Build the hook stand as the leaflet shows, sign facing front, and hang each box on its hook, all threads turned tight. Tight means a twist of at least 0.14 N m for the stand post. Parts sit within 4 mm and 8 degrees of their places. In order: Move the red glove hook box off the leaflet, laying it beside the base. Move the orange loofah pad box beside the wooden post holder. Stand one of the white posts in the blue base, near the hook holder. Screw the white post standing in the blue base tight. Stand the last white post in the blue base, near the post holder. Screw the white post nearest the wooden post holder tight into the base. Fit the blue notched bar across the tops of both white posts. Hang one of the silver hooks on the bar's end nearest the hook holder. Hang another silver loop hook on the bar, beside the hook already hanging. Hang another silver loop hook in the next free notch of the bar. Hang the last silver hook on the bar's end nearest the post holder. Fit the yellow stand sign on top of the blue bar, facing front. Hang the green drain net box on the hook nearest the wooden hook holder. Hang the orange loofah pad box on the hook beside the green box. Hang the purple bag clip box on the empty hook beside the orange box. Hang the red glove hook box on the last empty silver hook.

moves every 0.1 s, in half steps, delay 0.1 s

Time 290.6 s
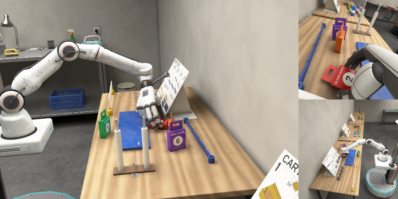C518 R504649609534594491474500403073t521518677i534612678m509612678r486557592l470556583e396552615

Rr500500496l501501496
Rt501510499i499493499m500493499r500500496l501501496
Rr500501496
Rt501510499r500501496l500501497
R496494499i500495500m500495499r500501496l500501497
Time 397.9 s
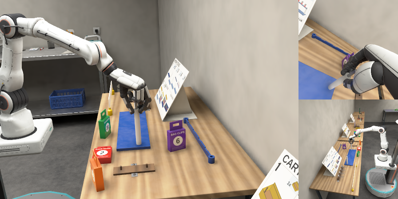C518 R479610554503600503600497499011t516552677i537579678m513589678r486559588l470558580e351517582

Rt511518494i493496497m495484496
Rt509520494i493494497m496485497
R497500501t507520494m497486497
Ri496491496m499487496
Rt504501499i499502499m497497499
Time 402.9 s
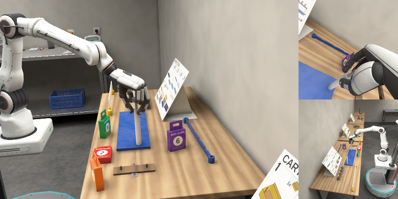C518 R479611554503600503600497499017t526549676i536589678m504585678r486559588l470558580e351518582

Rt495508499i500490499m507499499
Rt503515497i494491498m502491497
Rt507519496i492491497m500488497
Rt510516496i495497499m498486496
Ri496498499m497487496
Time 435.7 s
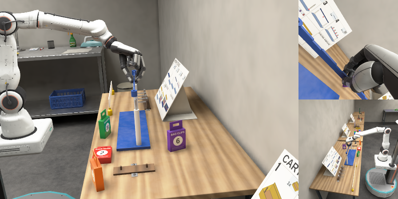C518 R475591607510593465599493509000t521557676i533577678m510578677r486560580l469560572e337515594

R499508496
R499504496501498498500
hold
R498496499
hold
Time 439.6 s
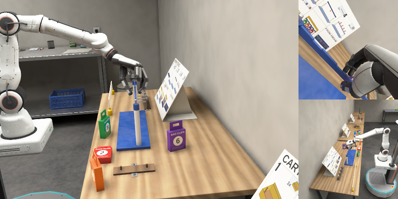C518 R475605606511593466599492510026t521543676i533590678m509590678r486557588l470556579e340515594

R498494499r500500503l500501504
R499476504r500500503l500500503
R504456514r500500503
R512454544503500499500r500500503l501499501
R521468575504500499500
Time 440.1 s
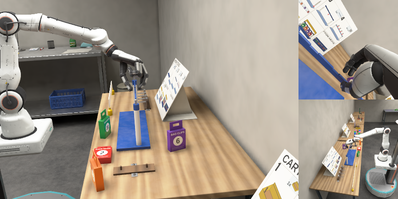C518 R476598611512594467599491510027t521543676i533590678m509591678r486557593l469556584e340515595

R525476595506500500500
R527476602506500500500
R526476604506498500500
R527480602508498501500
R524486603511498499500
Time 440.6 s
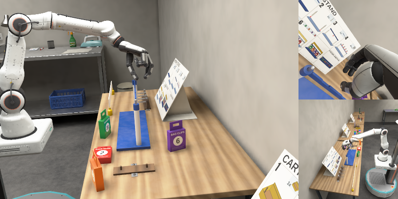C518 R483593639511595472599492510027t521543676i533590678m509591678r486557594l470555584e352518603

R520490604511500499500
R515498604511500498500
R510510603511498498500
R501524604511496498500
R494534597511498498500
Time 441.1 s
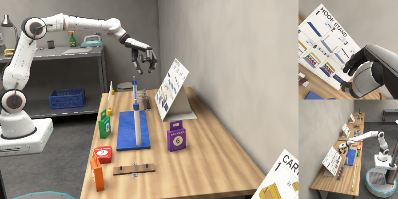C518 R487595668511597480599491510027t521543676i533590678m509591678r486557594l470555584e362524614

R489542595513498498500
R487548595513498498500
R486550592513496500500
R486552590511496499500
R488550591511498498500
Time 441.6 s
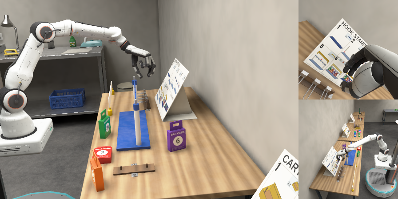C518 R484608694512599490599489510027t521543676i533590678m509591678r486557594l470555584e367530625

R487550595511498498500
R489546594511496498500
R489548595511496499500
R489550594511498499500
R491546588509498499500
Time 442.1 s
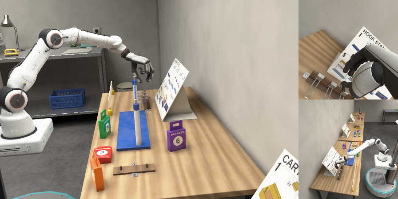C518 R481621719512599498599488511027t521543676i533590678m509591678r486557594l470555584e371539635

R493538570507498498500
R494532549507500498500
R497526522
R498520506
R499510497
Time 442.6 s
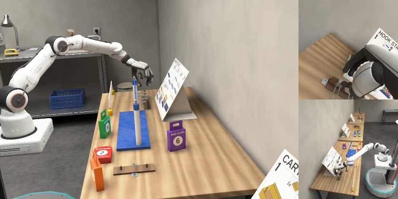C518 R479632733513599502599487511027t521543676i533590678m509591678r486557594l470555584e374549645

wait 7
R499496497
hold
hold
R499498497
R499508496
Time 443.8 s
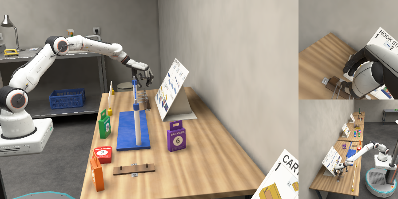C518 R479632733513599502599487511027t521543676i533590678m509591678r486557594l470555584e374549645

R500528494
R499538496500502500500
R499534497
R496522499
hold
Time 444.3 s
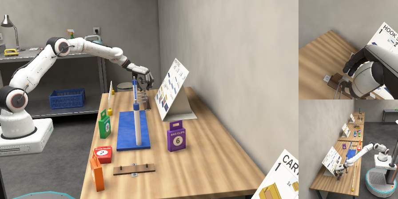C518 R480639732513599502599487510027t521543676i533590678m509591678r486557594l470555584e375551646

hold
R499496497
hold
Rt500504500i500496500m500495500
hold
Rt500504500i500496500
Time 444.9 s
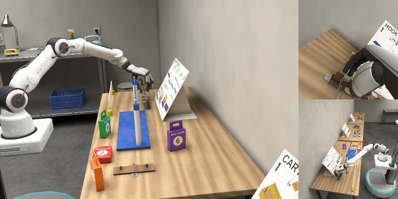C518 R479640732513599502599487510023t521544676i533588678m509588678r486557594l470555584e375551646

Rt500504500i500495500m500495500
Rt500504500m500495500
Rt500504500i500495500m500495500
Rt500504500i500495500m499500500
Rt500504500i500499500
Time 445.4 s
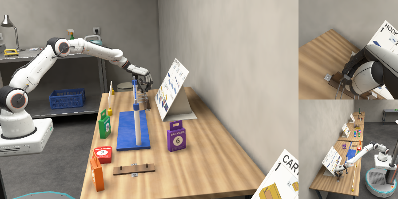C518 R480640732513599502599487510011t521550677i534582678m509582678r486557594l470555584e375551646

Rt501506498i499497498m499496498
Rt502519493i498490496m500488495r500500497l500501497
Rt504531487i497482493m499482492r500500496l501500496
Rt504535485i497481493m499482492r500500496l501501496
R498488499r500500496l501501496
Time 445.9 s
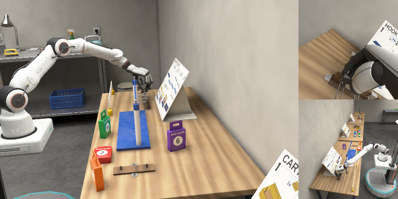C518 R480640732513599502599487510007t521553676i534581678m509581677r486557590l470556581e375551646

R499476497i496482493r500500496
R497464497r499500496l500501497
R497460495m499483491r499501496l500501497
R496456482
R495448454r500501496l500501497
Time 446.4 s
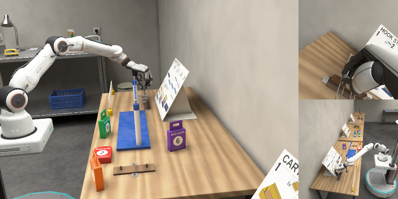C518 R479632731513599502599487510006t522553676i534580678m510581678r486558584l470558576e373548644

R490442429
R488438416499502502500r500501497l500501497
R487436413499502502500
R490436412499502502500r500502498
R489434408499502502500
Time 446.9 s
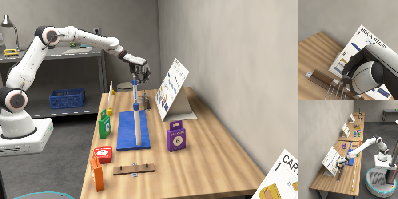C518 R477616710513599503599487509006t522553676i534580678m510581678r486559580l469559573e365531628

R488434409
R488432411499502504500r499502499
R490432412
R490430410497502501500
R490430410
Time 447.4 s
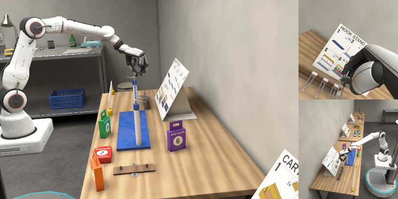C518 R475598686512599503599488508006t522553676i534580678m510581678r486561579l469559572e355521612

R490436410
R491444408
R491456402
R491474396
R490496393497500501500
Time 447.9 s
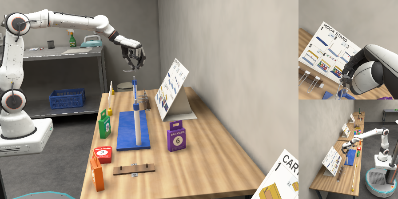C518 R473586661512599503599488508006t522553676i534580678m510581678r486561579l469559572e343516600

R490520397
R492532413
R493534432
R496526461
R498524482
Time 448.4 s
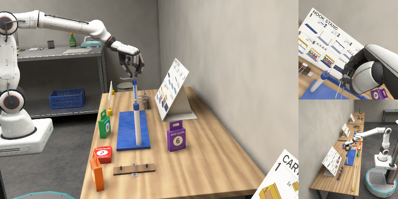C518 R471593641512599502599488508006t522553676i534580678m510581678r486561579l469559572e336514594

R497516495
hold
hold
hold
hold
R499500502499500502500
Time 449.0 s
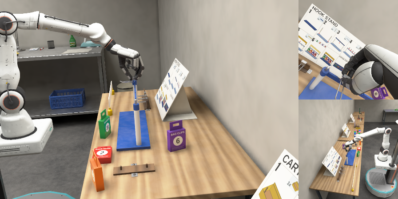C518 R471595640512599502599488508006t522553676i534580678m510581678r486561579l469559572e337515594

R501500504
R499506502499500502500
R498510499
R501512498
R503510499
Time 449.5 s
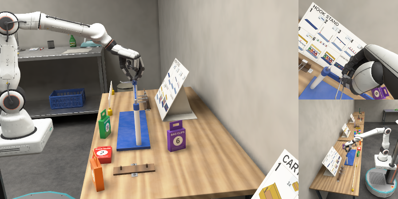C518 R471597641510599501599490508006t522553676i534580678m510581678r486561579l469559572e338515595

R503508499
R501506498
R499508497
R499510497
R498514499
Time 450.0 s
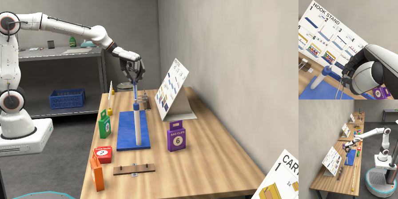C518 R472600641510599501599490508006t522553676i534580678m510581678r486561579l469559572e339515595

R496514499
R496514499
R496510499
R498506499t505535485m498482491
hold
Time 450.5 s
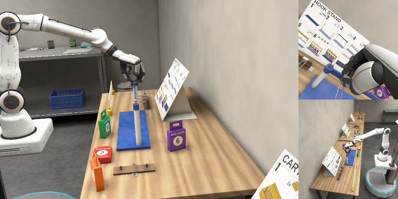C518 R472604641510599501599490508006t522553676i534580678m510581678r486561579l469559572e340515596

hold
R499498497
Rt503527490i497487495m498487494
Rt501509497i499495498m499495498
Rt500499500i500501500m500501500
Rt500499500i500501500m501501500
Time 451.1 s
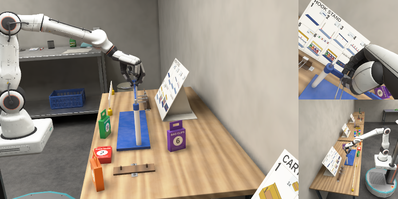C518 R472604641510599501599490508008t522552676i534581678m509581678r486561579l469559572e340515596

Rt500499500i500502500m501502500
Rt500499500i500502500m500502500
Rt500495500i500506500m500506500r500499502l500499502
Rt500491500i500507500m500507500
Rt500493500m500506500r500497508l501497507
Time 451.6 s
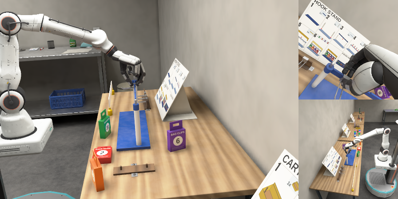C518 R472604641510599501599490508014t522549676i534584678m510584678r486561580l469559573e340515596

Rt500497500m499503500r500498506l501499504
R498494499r500496506l501498508
R497476501r500498505l501499506
R499456510
R499442534498500499500r500500503
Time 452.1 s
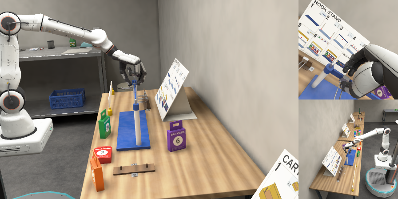C518 R472602641510599501599490508026t521543676i534590678m509590678r486556589l469556582e340515596

R501442559496500501500r500501502
R502452581494500500500r500501502
R504466594492500497500r500501502l500500501
R508488602492500497500
R510510603492500497500
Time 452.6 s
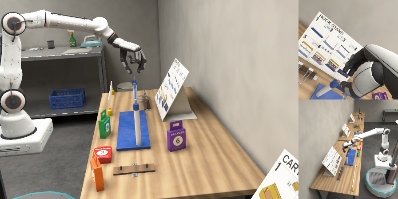C518 R473589661511599496599489508026t521543676i534590678m509590678r486557593l469556585e347517603

R512532595492500499500l501500500
R513546591492500497500
R515556587491498497500
R512558584491498497500
R512562582491500497500
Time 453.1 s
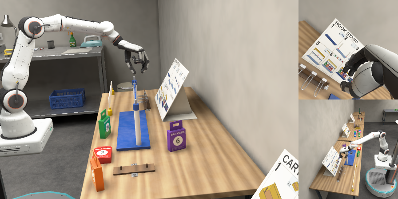C518 R476598684512598487599489509026t521543676i534590678m509590678r486557594l470556585e358523616

R511564580491500495500
R511568580491500497500
R510568577491500497500
R511568573492498497500
R510564571493498496500
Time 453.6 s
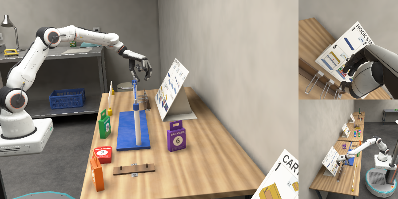C518 R479616706514596477599488510026t521543676i534590678m509590678r486557594l470556585e369538636

R507552553495500496500
R503540535
R501528515501498498500
R499520502
R499508497
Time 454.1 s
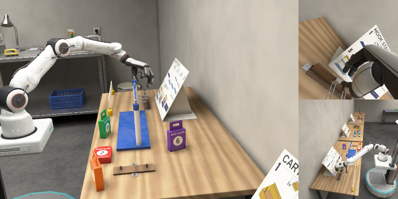C518 R481631718516595473598486511026t521543676i534590678m509590678r486557594l470556585e374552648

hold
hold
R499520496500502500500
R499540496
R499546496
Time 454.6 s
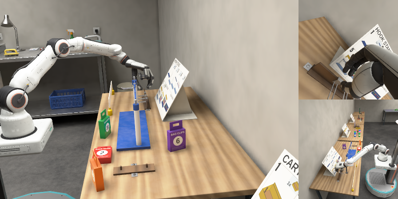C518 R481634718516595473598486511026t521543676i534590678m509590678r486557594l470556585e375554648

R499530497500500500500
R498514499
hold
hold
hold
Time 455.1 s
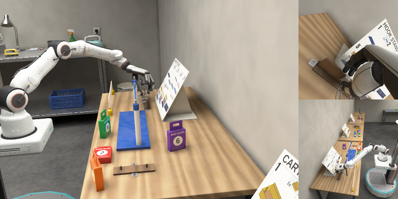C518 R481640718516595472599486510026t521543676i534590678m509590678r486557594l470556585e375555649

Rt500502500i500497500m500497500
Rt500504500i500495500m500495500
Rm500495500
Rt500504500i500495500m500495500
Rt500503500i500495500m500495500
Rt500503500i500495500m500495500
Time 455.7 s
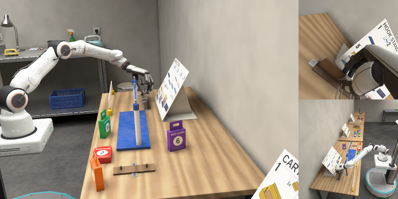C518 R481640718516595472599486510014t522548676i534583678m509584678r486557594l470556585e375555649

Rt500504500i500495500m500499500
R497498497i499500500m500500499
Rt499504500
Rt500505498i499494498m500494498l500500499
Rt502519493i498486495m499487495r500501496l500500497
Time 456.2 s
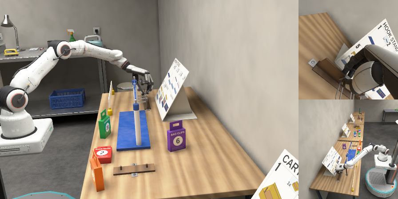C518 R481640718516595472599486510011t521552677i534583679m509584678r486557594l470556585e375555649

Rt504531487i496480493m499481492r500500496l501500496
R499494497t504534485i496480492m499481491r500500496l501501496
R497482497i496480492r500500496l501501496
R497468497t504534485r500500496l501501496
R498460499r500501496
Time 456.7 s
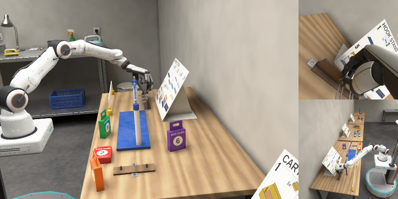C518 R481639718516595472599486511006t522553676i535580678m510581678r486557588l470557579e375555649

R497458495r500501496l500501497
R494450473
R490440448r499501496l500501497
R489428433
R487424426499500502500r499501497l500501497
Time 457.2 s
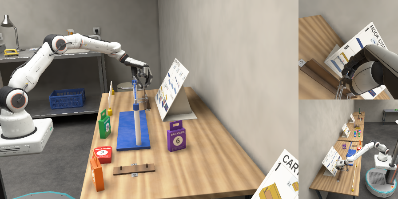C518 R480626711516595473598486510006t522553676i535580678m510581678r486558582l470558575e372547644

R486424422
R487424420t504534485r500502498
R486422422
R488422422499502504500
R488424422
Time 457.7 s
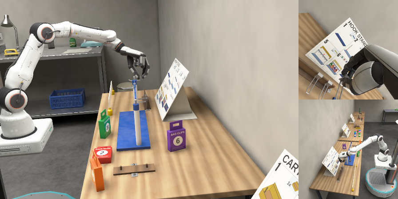C518 R477605690516595473599487511006t522553676i535580678m510581678r486560580l469559572e364530627

R487426420
R486428417
R488434411
R491454402
R492474398
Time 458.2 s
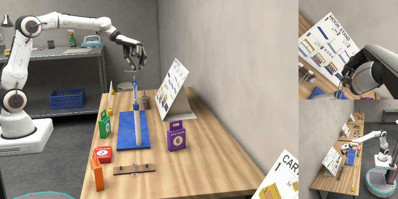C518 R474587665515595473599488510006t522553676i535580678m510581678r486560579l469559572e352519610

R493492396
R494502394
R494512392498504499500
R495516391
R495520395
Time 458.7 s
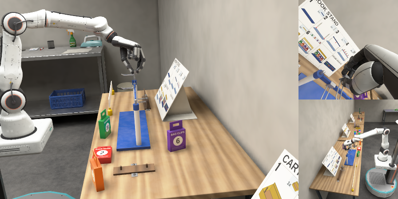C518 R474588640514595473599488509006t522553676i535580678m510581678r486560579l469559572e343516600

R495522397
R496520418
R496518442
R498518468t505534485r499501500
R498518487
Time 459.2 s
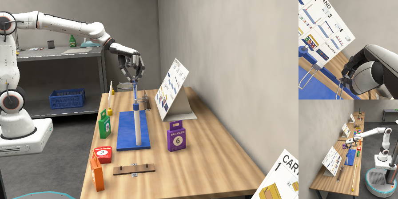C518 R473594618514595473599488509006t522553676i535580678m510581678r486560579l469559572e336514594

R499510497
hold
hold
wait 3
R498500499
hold
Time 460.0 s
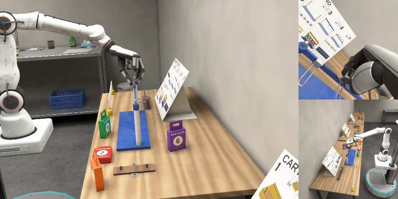C518 R473595617514595472599488509006t522553676i535580678m510581678r485561580l469559572e336514594

hold
R498498499
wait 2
R500502500
R500506500501500498500
R500510500
